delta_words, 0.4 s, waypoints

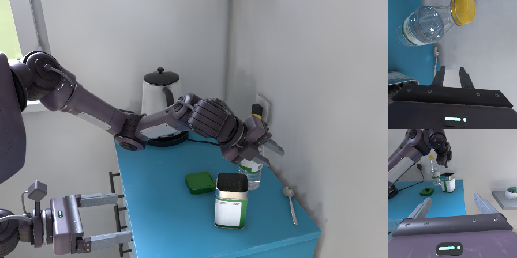R -147 483 522, 90 17 39, 40 0 -92, 106. L 190 454 699, 76 60 24, 64 -76 -11, 35. Camera 614, 0 48 88, 100 -1 0

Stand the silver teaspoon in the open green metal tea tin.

R right 0 tipaway 0 L right 38 down 36 near 24 tipnear 7 cw 1 tipleft 26
